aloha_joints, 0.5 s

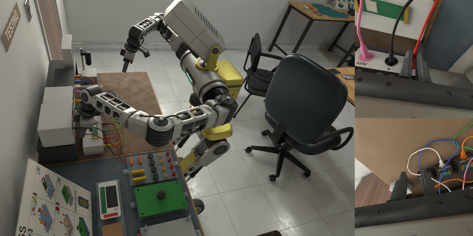R joints 112 79 -98 134 -92 92 -110, 350 -301 180, 25 -7 -97, 27 96 0, 27. L joints 94 20 -93 72 -98 79 -129, 585 89 132, 27 -1 -96, 3 100 0, 9. Torso joints 367. Base. Camera 523 797 902, -32 -65 -69, -94 30 15
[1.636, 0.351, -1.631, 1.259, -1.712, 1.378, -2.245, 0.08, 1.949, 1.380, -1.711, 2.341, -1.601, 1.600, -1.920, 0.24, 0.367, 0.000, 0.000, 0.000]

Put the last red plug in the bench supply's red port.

[1.630, 0.316, -1.629, 1.170, -1.710, 1.370, -2.294, 0.00, 1.948, 1.377, -1.713, 2.337, -1.602, 1.599, -1.921, 0.24, 0.367, 0.000, 0.000, 0.000]
